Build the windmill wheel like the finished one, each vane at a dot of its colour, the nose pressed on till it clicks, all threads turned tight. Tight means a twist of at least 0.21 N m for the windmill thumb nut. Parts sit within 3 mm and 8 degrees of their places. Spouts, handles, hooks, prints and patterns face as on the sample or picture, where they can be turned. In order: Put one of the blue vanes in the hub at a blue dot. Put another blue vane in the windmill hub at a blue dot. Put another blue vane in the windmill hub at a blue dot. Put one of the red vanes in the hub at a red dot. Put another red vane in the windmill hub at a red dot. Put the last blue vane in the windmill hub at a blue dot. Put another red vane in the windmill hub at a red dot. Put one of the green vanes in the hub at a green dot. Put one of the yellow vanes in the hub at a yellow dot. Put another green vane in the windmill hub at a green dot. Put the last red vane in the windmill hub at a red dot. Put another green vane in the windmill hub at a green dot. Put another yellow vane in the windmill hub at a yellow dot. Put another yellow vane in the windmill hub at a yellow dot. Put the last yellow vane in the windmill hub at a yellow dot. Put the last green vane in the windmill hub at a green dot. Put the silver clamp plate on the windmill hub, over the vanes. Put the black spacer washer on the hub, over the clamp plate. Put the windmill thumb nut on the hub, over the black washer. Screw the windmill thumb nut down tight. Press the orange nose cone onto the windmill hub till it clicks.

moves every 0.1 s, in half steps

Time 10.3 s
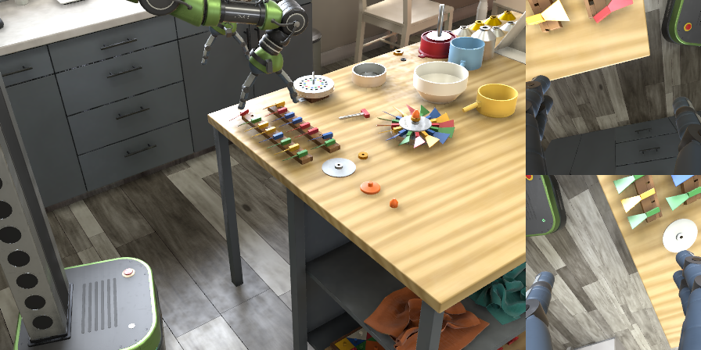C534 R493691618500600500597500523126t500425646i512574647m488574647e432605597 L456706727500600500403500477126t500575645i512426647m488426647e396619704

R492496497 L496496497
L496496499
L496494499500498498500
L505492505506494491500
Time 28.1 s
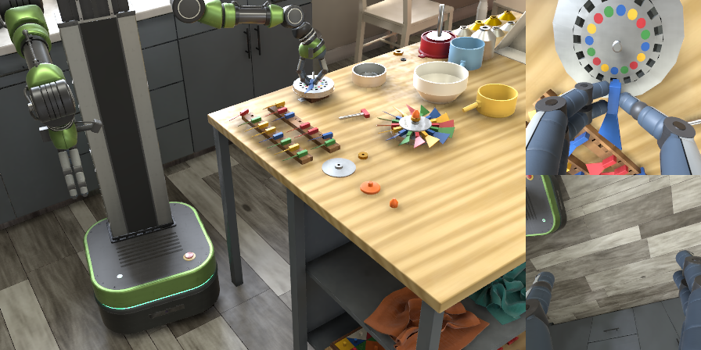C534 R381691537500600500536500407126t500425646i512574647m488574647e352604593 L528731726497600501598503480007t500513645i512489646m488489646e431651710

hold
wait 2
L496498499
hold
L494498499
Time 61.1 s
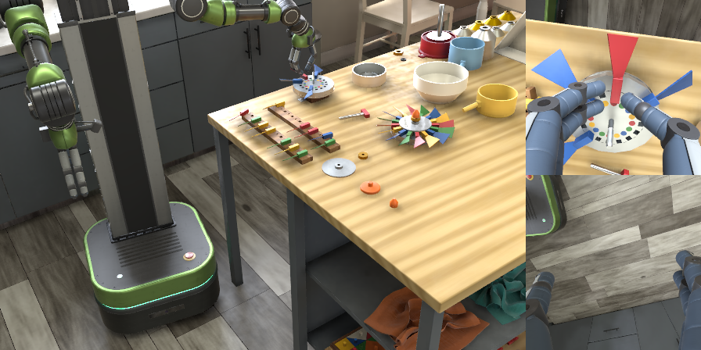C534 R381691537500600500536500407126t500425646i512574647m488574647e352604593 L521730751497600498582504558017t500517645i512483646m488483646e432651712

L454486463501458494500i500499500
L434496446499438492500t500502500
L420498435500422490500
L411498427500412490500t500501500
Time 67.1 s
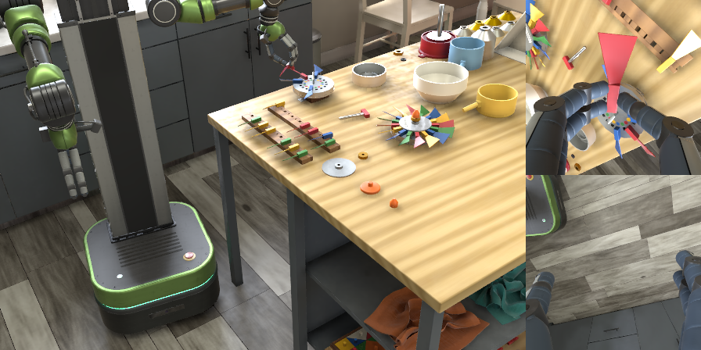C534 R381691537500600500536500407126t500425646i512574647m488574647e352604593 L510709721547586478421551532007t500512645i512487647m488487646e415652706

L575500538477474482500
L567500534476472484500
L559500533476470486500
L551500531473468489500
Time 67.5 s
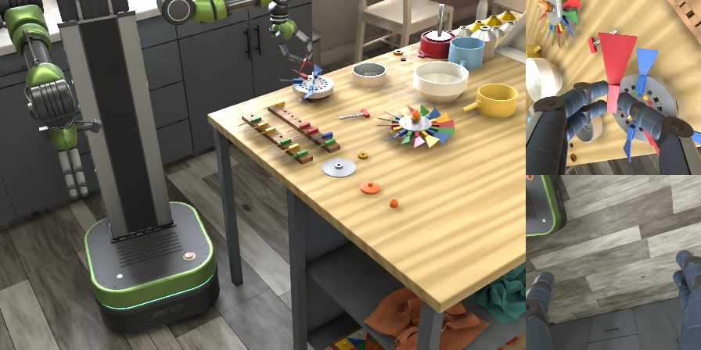C534 R381691537500600500536500407126t500425646i512574647m488574647e352604593 L523709727559577476423563511007t500512645i512487647m488487646e423652708

L545498530473466491500
L540498527470466495500
L534498526470464497500
L528498523469462501500
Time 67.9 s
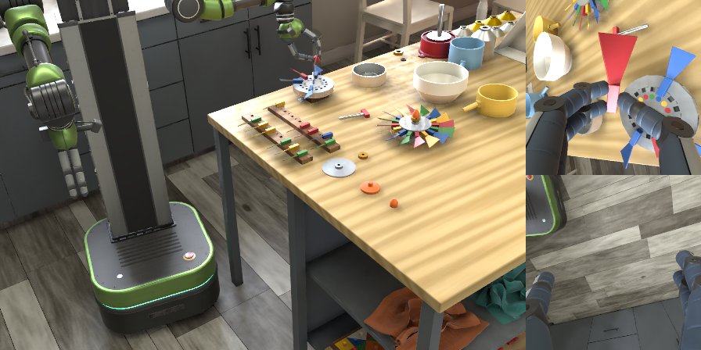C534 R381691537500600500536500407126t500425646i512574647m488574647e352604593 L531709732567570476426565484007t500512645i512487647m488487646e429651712

L522500522467462504500
L519498522466460508500
L515498521465458512500
L511498520465456516500
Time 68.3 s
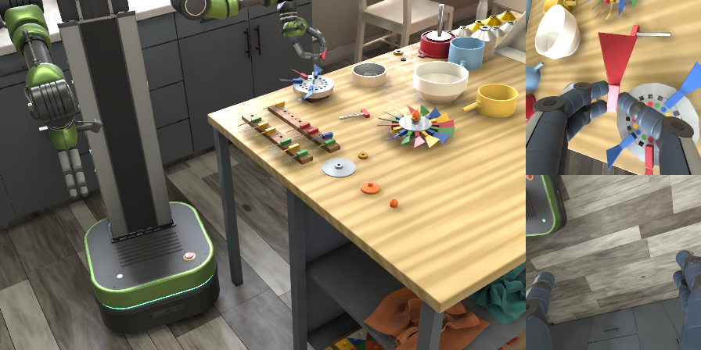C534 R381691537500600500536500407126t500425646i512574647m488574647e352604593 L535709735570569479431556454007t500512645i512487647m488487646e433651715

L509498520464454520500
L507498519463450524500
L507496519463448526500
L507496519462444530500
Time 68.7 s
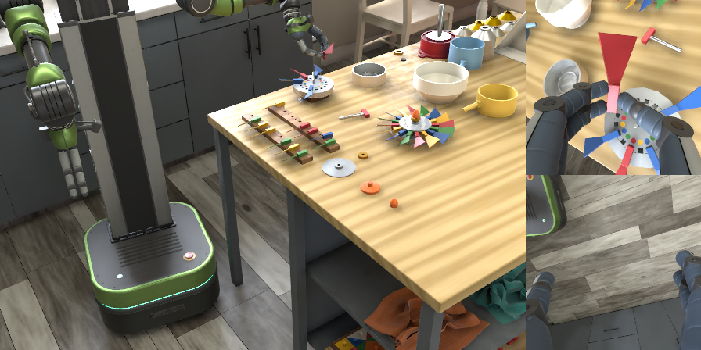C534 R381691537500600500536500407126t500425646i512574647m488574647e352604593 L537709739566574483443534425007t500512645i512487647m488487646e437650718

L507496519463442534500
L507496519467438539500
L507496518468436543500
L509496518472432546500
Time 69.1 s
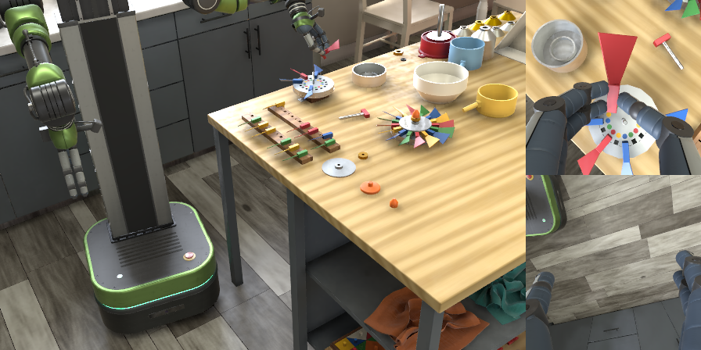C534 R381691537500600500536500407126t500425646i512574647m488574647e352604593 L539709742553584489471506405007t500512645i512487647m488487646e442648721

L511496518475428548500
L513498519481424549500
L513504519487420552500
L513522517493422554500
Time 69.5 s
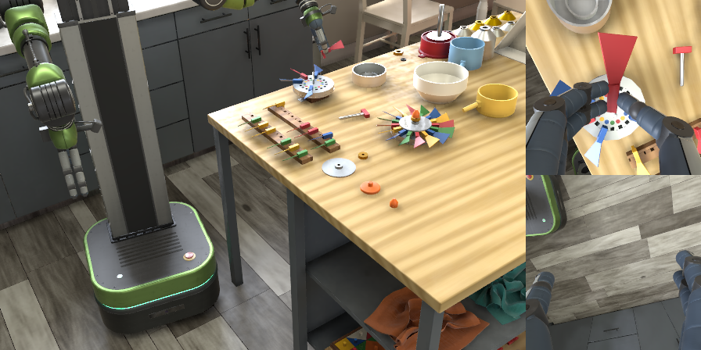C534 R381691537500600500536500407126t500425646i512574647m488574647e352604593 L541710745529596496516491402007t500512645i512487647m488487646e447646723

L512550514499430551500
L508576512505444541500
L505594509507464530500
L501586504505480519500
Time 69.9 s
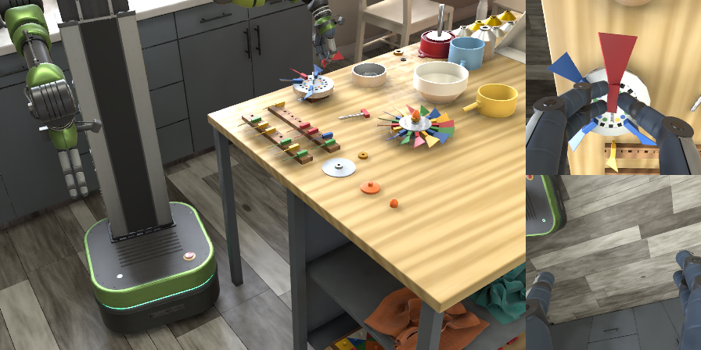C534 R381691537500600500536500407126t500425646i512574647m488574647e352604593 L542721747502600502551501414007t500512645i512487647m488487646e457642725

L497564504
L496536501
hold
hold
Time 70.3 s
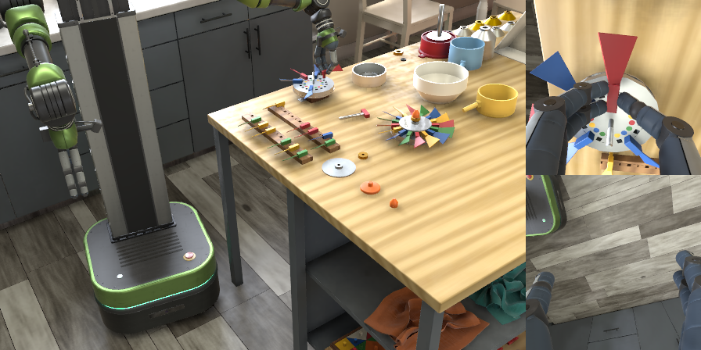C534 R381691537500600500536500407126t500425646i512574647m488574647e352604593 L542730748498600503554504416007t500512645i512487647m488487646e462640727

hold
hold
hold
L500502502
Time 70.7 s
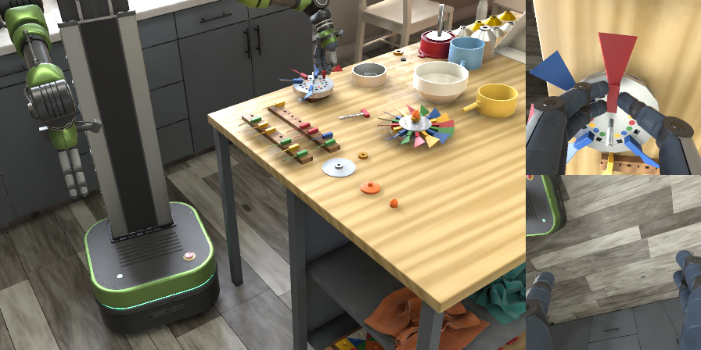C534 R381691537500600500536500407126t500425646i512574647m488574647e352604593 L542731748498600503554504416007t500512645i512487647m488487646e462640727

L498504502
L498504502
L498502502
L498502502
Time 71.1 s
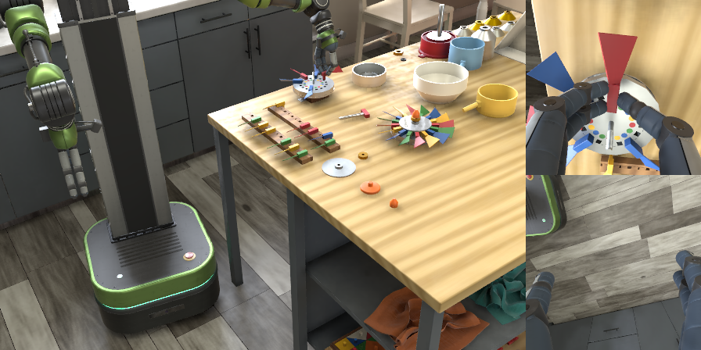C534 R381691537500600500536500407126t500425646i512574647m488574647e352604593 L542731748498600503554504416007t500512645i512487647m488487646e462639727

L498504502
L498508502
L498508502
hold
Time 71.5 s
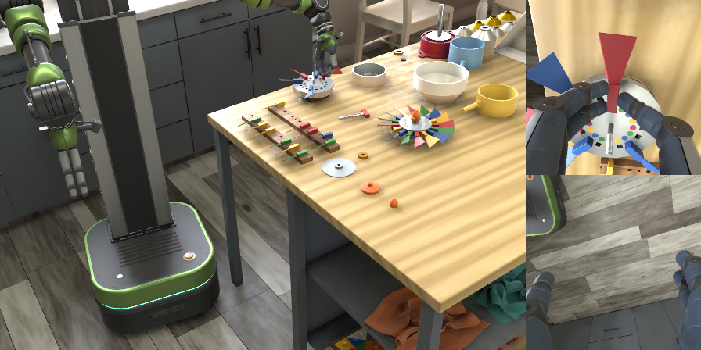C534 R381691537500600500536500407126t500425646i512574647m488574647e352604593 L542733748498600503554504416007t500512645i512487647m488487646e463639728

hold
hold
L498502500
L498504500
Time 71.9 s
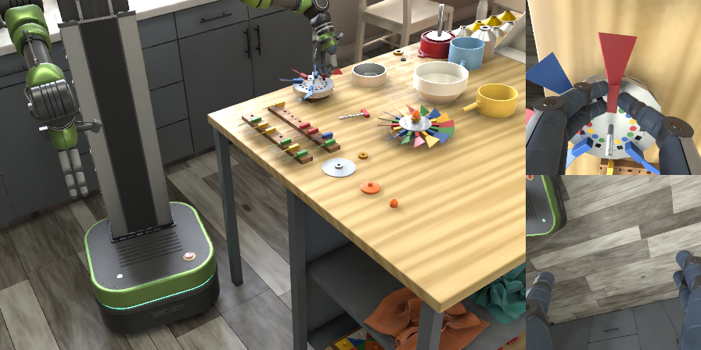C534 R381691537500600500536500407126t500425646i512574647m488574647e352604593 L542734748498600503554504416007t500512645i512487647m488487646e463639728

L500508500
L498508502
L498508502
L498506502
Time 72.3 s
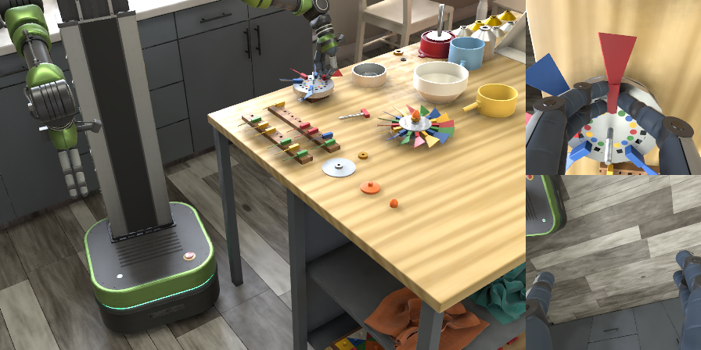C534 R381691537500600500536500407126t500425646i512574647m488574647e352604593 L542735748498600503554504416007t500512645i512487647m488487646e465638728

hold
hold
hold
Lt500496499i500504499m500504499
Lt500499500i500501500m500501500
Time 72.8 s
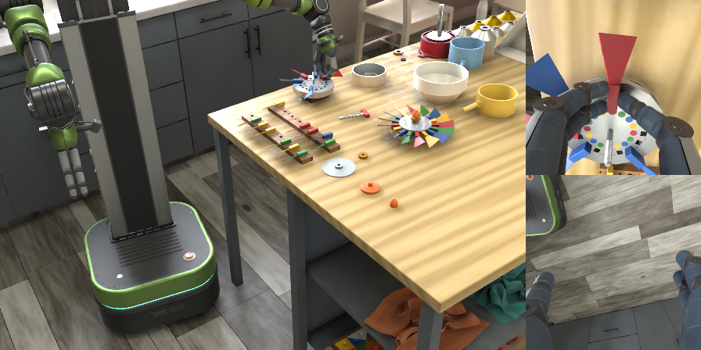C534 R381691537500600500536500407126t500425646i512574647m488574647e352604593 L542735748498600503554504416008t500512645i512487647m488487646e465638729

L498496502t500501500i500498500m500498500
L498494502t500503500i500497500m500497500
L498486502t500504500i500496500m500496500
L498474500
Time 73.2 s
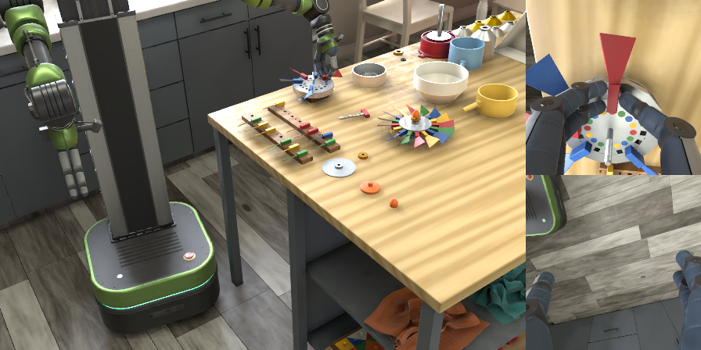C534 R381691537500600500536500407126t500425646i512574647m488574647e352604593 L542735748498600503554504416014t500515645i512484647m488485646e464638728

L497450495t500503500
L495432485t500502500
L494436462500502500500
L493456438t500501500
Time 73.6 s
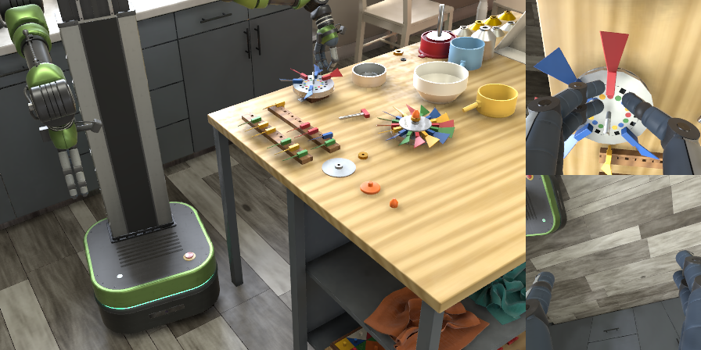C534 R381691537500600500536500407126t500425646i512574647m488574647e352604593 L542725745498600503554504416018t500518645i512483647m488483646e458642725

L491478411500504500500
L491490391500506500500m500499500
L491496379
L492498375498506500500
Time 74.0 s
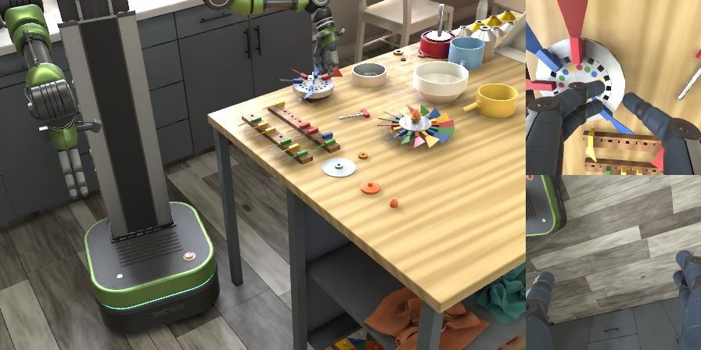C534 R381691537500600500536500407126t500425646i512574647m488574647e352604593 L541723728498600504551504414019t500519645i512483647m488482646e452646717

L490498372498506500500
L488500372498506500500
L490498372498506500500
L488498372498506500500
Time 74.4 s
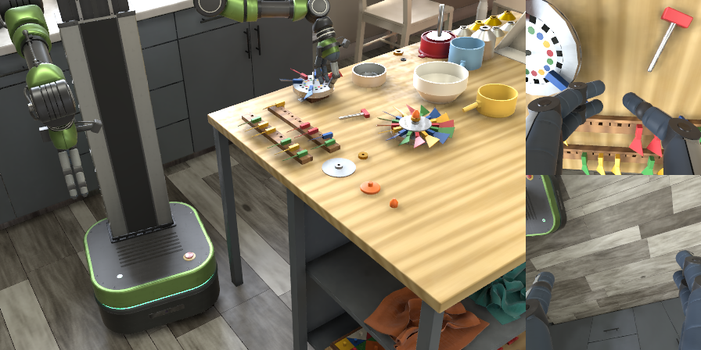C534 R381691537500600500536500407126t500425646i512574647m488574647e352604593 L540723705498600504548504413019t500519645i512483647m488482646e448647710

L490498372
L490498372498506500500
L490498374
L490500374500506500500
